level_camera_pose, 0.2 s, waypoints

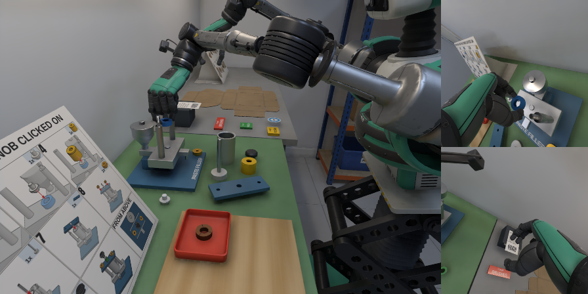R -30 152 927, 0 100 0, -96 0 27, 42, tips 15 18 124, 24 75 125, 6 76 125, -10 40 66, -22 39 59. L -143 260 666, 1 100 0, 63 0 78, 17, tips 15 -25 124, 15 -68 125, 7 -45 62, -10 -43 56, -22 -41 51. Base. Camera 422, 1 46 89, 100 -2 0
R493538482500600500404500527042t500500500i500500500m500500500r500500500l500500500 L464565417501600500563500578017t500500500i500500500m500500500r500500500l500500500 B500500500

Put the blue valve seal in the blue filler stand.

R493538482500600501404500527042r500501500l500501499 L464575417500600500563500578002t502483496i503516496l501501500
